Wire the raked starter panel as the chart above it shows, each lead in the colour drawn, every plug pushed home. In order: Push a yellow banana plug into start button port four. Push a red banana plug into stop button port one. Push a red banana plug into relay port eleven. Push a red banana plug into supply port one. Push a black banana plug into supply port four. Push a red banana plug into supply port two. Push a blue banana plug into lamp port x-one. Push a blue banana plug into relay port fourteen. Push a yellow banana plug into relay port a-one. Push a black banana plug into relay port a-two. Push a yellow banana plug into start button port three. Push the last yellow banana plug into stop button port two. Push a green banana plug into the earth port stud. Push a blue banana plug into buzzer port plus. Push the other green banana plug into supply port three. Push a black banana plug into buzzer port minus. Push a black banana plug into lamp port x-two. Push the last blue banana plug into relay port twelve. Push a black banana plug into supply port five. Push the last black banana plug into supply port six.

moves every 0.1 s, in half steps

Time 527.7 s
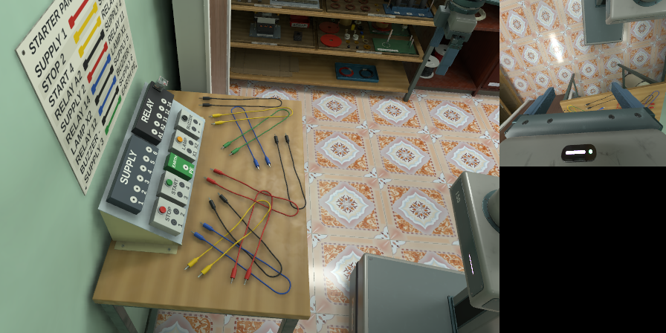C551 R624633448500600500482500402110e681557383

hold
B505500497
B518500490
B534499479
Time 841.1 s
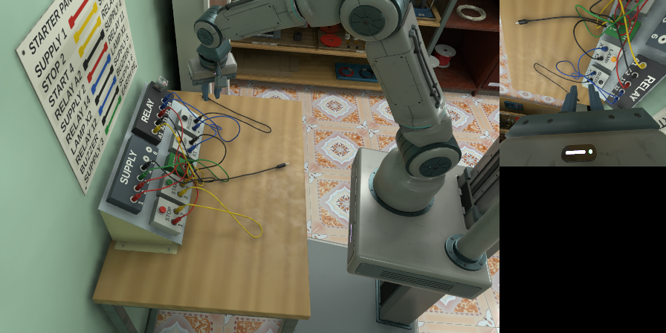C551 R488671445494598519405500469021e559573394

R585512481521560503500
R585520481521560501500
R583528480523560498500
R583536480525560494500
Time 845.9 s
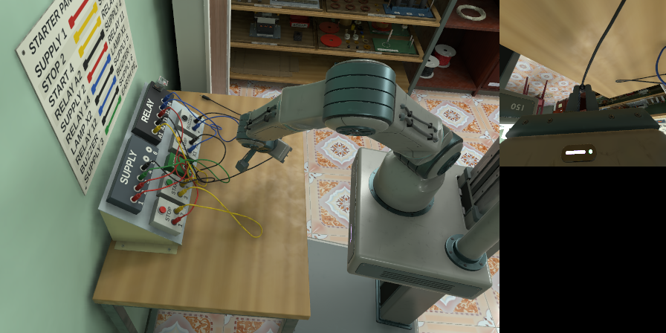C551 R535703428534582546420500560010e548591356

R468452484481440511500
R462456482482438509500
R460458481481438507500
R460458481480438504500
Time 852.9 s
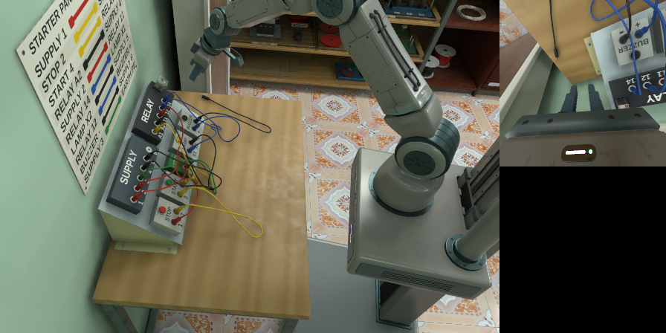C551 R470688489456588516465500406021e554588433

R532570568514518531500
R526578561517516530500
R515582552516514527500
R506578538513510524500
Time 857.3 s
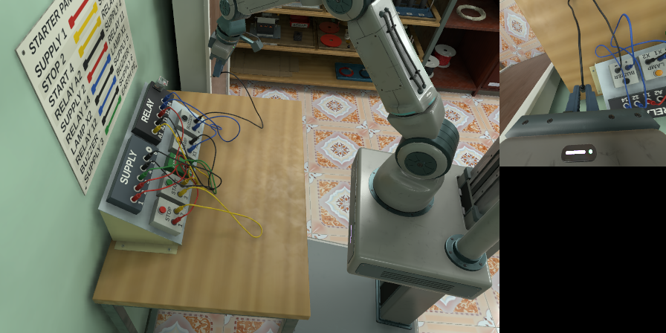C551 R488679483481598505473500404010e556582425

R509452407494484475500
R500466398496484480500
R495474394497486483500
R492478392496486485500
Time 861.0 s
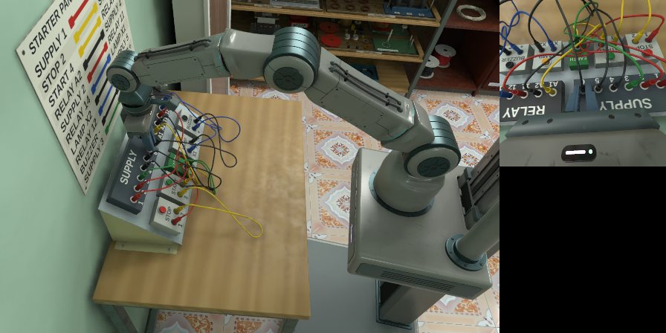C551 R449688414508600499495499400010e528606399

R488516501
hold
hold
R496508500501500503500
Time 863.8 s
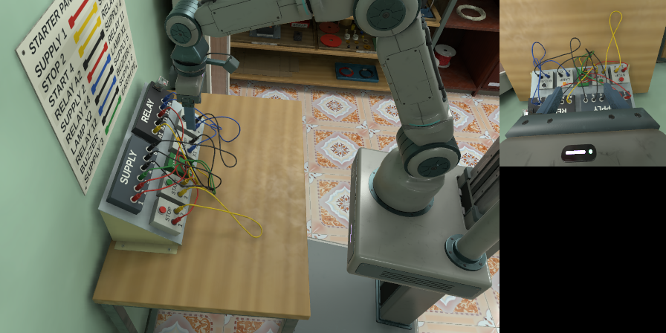C551 R479657413500600500495500400080e561571396

hold
hold
hold
hold
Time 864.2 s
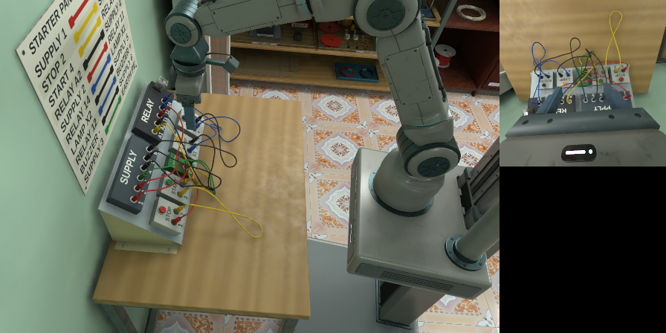C551 R479657413500600500495500400080e561571396

done
